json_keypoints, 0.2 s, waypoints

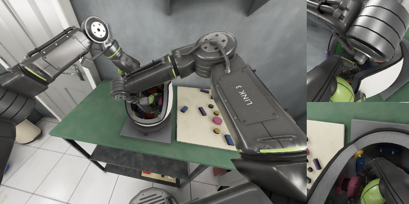R 474 -144 157, 48 -85 -21, -26 9 -96, 29, tips 15 17 124, 15 76 126, 6 45 63, -10 43 56, -22 42 51. L 534 -21 250, 42 1 -91, 45 87 22, 26, tips 11 -22 124, 26 -63 126, 6 -63 125, -10 -43 56, -22 -41 51. Base. Camera 105 -20 508, 71 -18 -68, -24 -97 0
{"right": {"points": [416.5, -41.6, 182.1, 480.1, -146.2, 180.6, 467.5, -141.9, 133.8], "thumb": [14.7, 16.8, 124.3], "index": [15.4, 75.8, 125.7], "middle": [6.3, 45.0, 62.6], "ring": [-10.1, 42.8, 56.1], "little": [-21.8, 41.9, 51.0]}, "left": {"points": [483.7, -22.4, 358.6, 544.3, -0.9, 254.7, 523.6, -40.7, 244.6], "thumb": [11.0, -22.0, 123.5], "index": [26.2, -63.1, 125.6], "middle": [6.3, -62.9, 125.3], "ring": [-10.2, -42.7, 55.7], "little": [-21.8, -41.4, 51.2]}, "base": [0.0, 0.0, 0.000]}

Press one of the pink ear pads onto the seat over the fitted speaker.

{"right": {"points": [416.3, -42.3, 181.7, 478.0, -146.2, 172.8, 469.3, -143.2, 140.5], "thumb": [15.1, 32.8, 121.3], "index": [16.3, 60.3, 122.7], "middle": [6.3, 45.2, 63.2], "ring": [-10.2, 42.5, 56.5], "little": [-21.5, 41.9, 51.0]}, "left": {"points": [482.6, -23.2, 356.5, 539.9, -7.9, 251.0, 525.5, -34.5, 243.9], "thumb": [17.8, -75.9, 92.7], "index": [20.5, -40.7, 116.5], "middle": [5.2, -37.6, 111.3], "ring": [-10.6, -42.1, 55.8], "little": [-21.1, -40.6, 52.1]}, "base": [-0.2, -0.1, 0.000]}
